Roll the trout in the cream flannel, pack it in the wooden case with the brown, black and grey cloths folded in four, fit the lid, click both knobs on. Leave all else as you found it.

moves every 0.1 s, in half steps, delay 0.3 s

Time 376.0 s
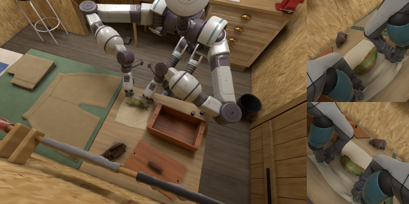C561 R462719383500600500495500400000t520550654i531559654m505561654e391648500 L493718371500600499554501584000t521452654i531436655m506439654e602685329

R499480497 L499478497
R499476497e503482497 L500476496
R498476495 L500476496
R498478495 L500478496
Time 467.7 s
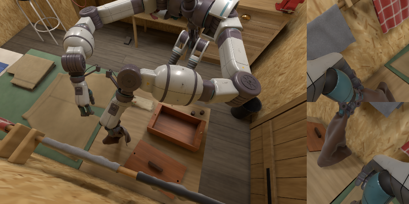C561 R415683336500600500504500400040t521528653i530588655m505588655e400643475 L458647301494599491552510585000t520452654i530436655m505439654e588622329

L513450511494512504500
L510458508495508502500
L504478506497504501500
hold
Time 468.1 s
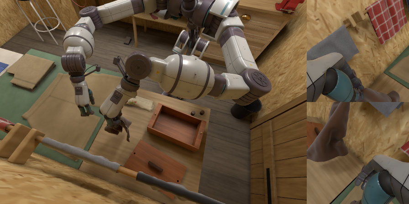C561 R415683336500600500504500400040t521528653i530588655m505588655e400643475 L461636303490599487559516579000t520452654i530436655m505439654e594618329

L500500500
hold
hold
hold
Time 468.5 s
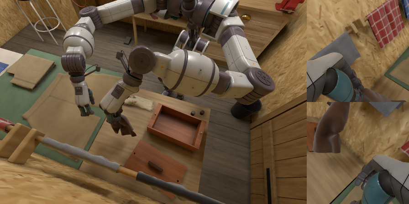C561 R414683336500600500504500400040t521528653i530588655m505588655e400643475 L461633304490599486560517578000t520452654i530436655m505440654e595617329

L500500500
hold
hold
hold
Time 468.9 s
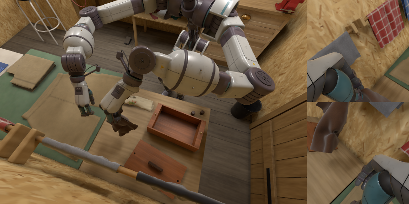C561 R415683336500600500504500400040t521528653i530588655m505588655e400643475 L461633304490599486560517578000t520452654i530436655m505440654e595617329

hold
hold
hold
hold
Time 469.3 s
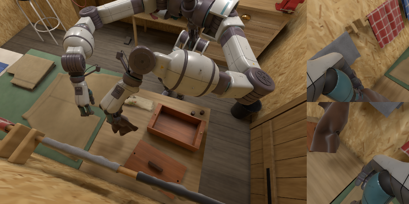C561 R415683336500600500504500400040t521528653i530588655m505588655e400643475 L461633304490599486560517578000t520452654i530436655m505439654e595617329

hold
hold
hold
hold
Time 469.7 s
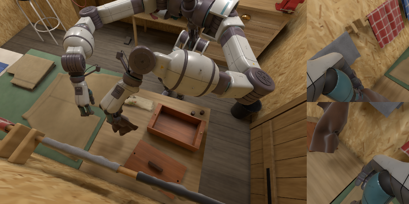C561 R415683336500600500504500400040t521528653i530588655m505588655e400643475 L461633304490599486560517578000t520452654i530436655m505440654e595617329

hold
hold
hold
hold
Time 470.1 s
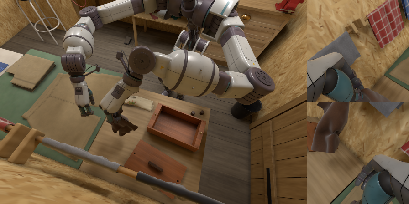C561 R415683336500600500504500400040t521528653i530588655m505588655e400643475 L461633304490599486560517578000t520452654i530436655m505440654e595617329

hold
R505498504494498500500
R508494507486494497500
R509490510482494497500
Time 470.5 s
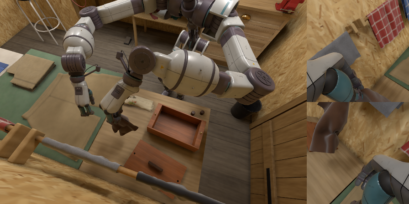C561 R415683336500600499504499400040t521528653i530588655m505588655e400643475 L461633304490599486560517578000t520452654i530436655m505440654e595617329

R513488511478494496500
R515490512476492495500
R517492513474490495500
R517490513472490494500
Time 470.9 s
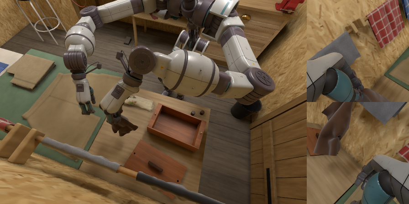C561 R417681338502599487508487401040t521528653i530588655m505588655e398646483 L461633304490599486560517578000t520452654i530436655m505439654e595617329

R516488515470490495500
R516488515470490495500
R516492515471488493500
R517492513471488493500
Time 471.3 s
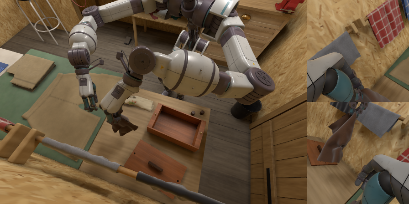C561 R421678340508593465515464408040t521528653i530588655m505588655e397652494 L461633304490599486560517578000t520452654i530436655m505440654e595617329

R515492510472490494500
R514492509474492495500
R514494509476492495500e505522526
R512496509480492497500e507524520
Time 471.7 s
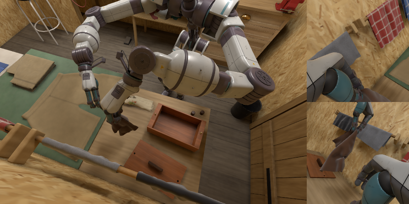C561 R425675342515583447520445419040t521528653i530588655m505588655e398658503 L461633304490599486560517578000t520452654i530436655m505440654e595618329

R509494505484494496500
R506498502491498496500
hold
hold
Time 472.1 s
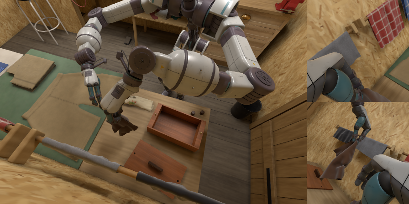C561 R427674343519575437522434428040t521528653i530588655m505588655e400664508 L461633304490599486560517578000t520452654i530436655m505440654e595617329

hold
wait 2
R502500501499498502500t500501500i500499500m500499500
R508496501498498506500t500497500i500502500m500503500 L501500498500496500500
R517494500496498509500t500495500i500505500m500505500 L503498499500490500500
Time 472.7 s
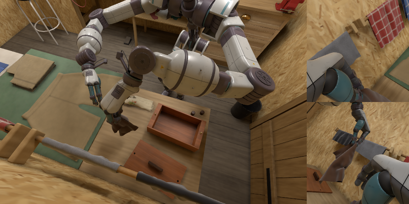C561 R427674343520574436522433429040t521528653i530588655m505588655e400665508 L461633304490599486560517578000t520452654i530436655m505440654e595617329

R522492500497496514500 L503496499500486500500
R523490500496494516500 L503496499500484500500
R526488499496494518500 L503498497500482500500
R528490500496494518500 L503498497498482499500
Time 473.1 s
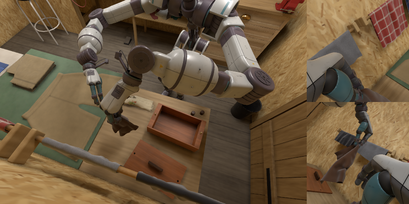C561 R431672343515574435529434431049t521524653i530593655m505593655e400664508 L462633304491599486553517583000t520452654i530436655m505440654e593617329

R530490499495494519500 L505498498498480499500e482488502
R532490499494494521500e495488496 L505498498500478500500
R534488500494494521500e496486494 L503496497501478498500m502510495
R534484500494494521500e497488492 L503494497499478497500
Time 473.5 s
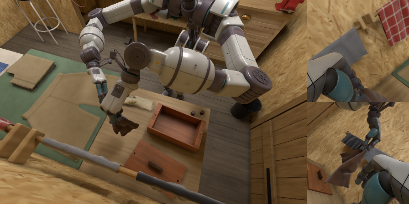C561 R436670343508573433540436435049t521523653i530593655m505593655e399662507 L463633303492598484543517589000t520452654i530436655m505440654e591615329

R538490501493492523500 L505498498498476499500
R539486500493492523500 L505498498500474500500m500510494
R539486500493494523500 L503496497501474498500
R539486500493492525500 L504496495499474497500
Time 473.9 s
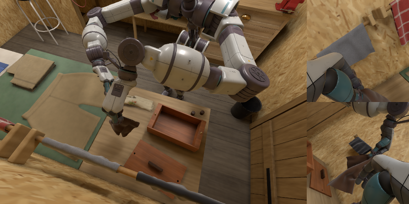C561 R443668343499570429554440440049t521523653i530593655m505593655e398660505 L464632302495599484526517595000t521452654i530436655m507439654e586614330

R539488500495492526500 L503498497499474497500e474488505
R540486500495492526500 L505498498498474499500
R540486500493492525500 L506496496498474499500
R540484500493492525500 L503494497501474498500e471472508
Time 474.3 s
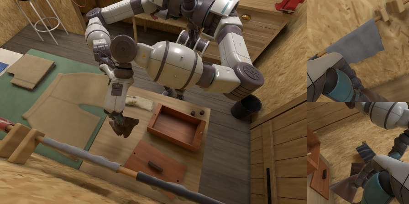C561 R453664343489565425569450447049t521523653i530593655m505593655e399660501 L465631301499599483505517598000t520451654i530436655m506440654e580612331

R539490500493492525500 L503496497501472498500e476456512
R539488500493492525500e500496489 L505496498498474499500e478456513
R538488501495492526500e501492479 L505498498498474499500e479460511
R539486500495494526500e500492477 L506496496501474498500e478458513
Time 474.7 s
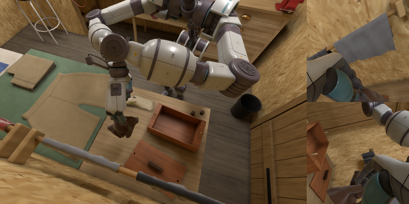C561 R461661342482557420580462454049t521523653i530593655m505593655e399660497 L466630301502599483485517597000t520451654i530436655m506440654e575606332

R535490498493494523500 L504496495501476498500e477460515
R534488500494492521500 L504494495500478500500e477460515
R532490499494492521500 L503496497500478500500i498528487e479462516
R532488499494494521500 L503496497500478500500e477462517
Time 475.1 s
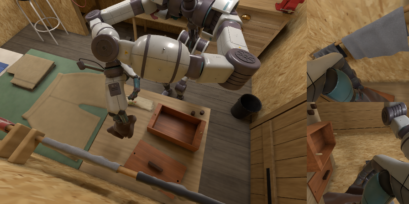C561 R469658342476549416588476460049t521523653i530593655m505593655e399658492 L468630300506599484467517593000t520451654i530435656m506440654e570598335

R530490501495494519500 L503496497501480498500e478464518
R528492500496494518500 L505498498501482498500e481468516
R528492500496496516500 L505498498500482500500e482474514
R523492500496496516500 L503496497500482500500e480478514
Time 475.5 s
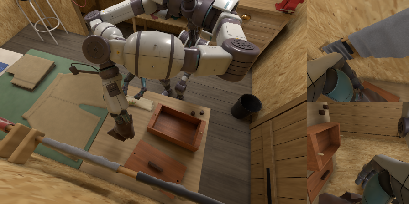C561 R474655342473542413593487465049t521523653i530593655m505593655e400657488 L469629299508599485454517587000t520451654i530436655m506440654e566590339

R522492500496496516500 L503498499500486500500e481480512
R517494500498496512500 L503498499498488499500e487480512
R511498500 L503498499
R504498501499498502500 L500498500500498500500
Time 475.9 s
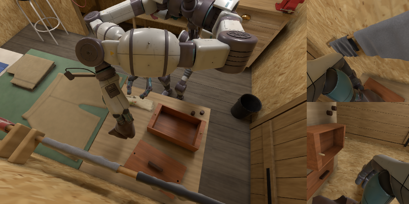C561 R480653342471535411595498468049t521523653i530593655m505593655e400655483 L470629299510599486442517580000t520451654i530436655m506440654e562584342

hold
R500500500
hold
hold
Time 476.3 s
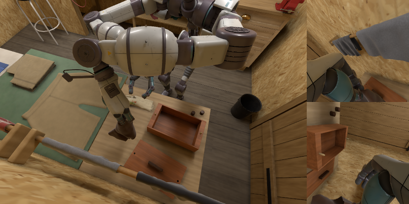C561 R481653342471534411595500470049t521523653i530593655m505593655e400654483 L470628299510599486440517578000t520451654i530436655m506439654e561583343

hold
hold
hold
hold
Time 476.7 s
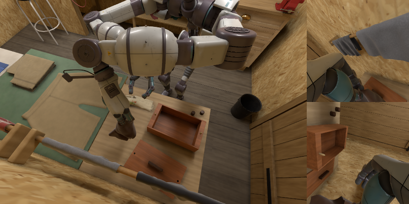C561 R481653342471534411595500470049t521523653i530593655m505593655e400655483 L470628299511598486441517579000t520451654i530436655m506439654e561583343

hold
hold
hold
hold
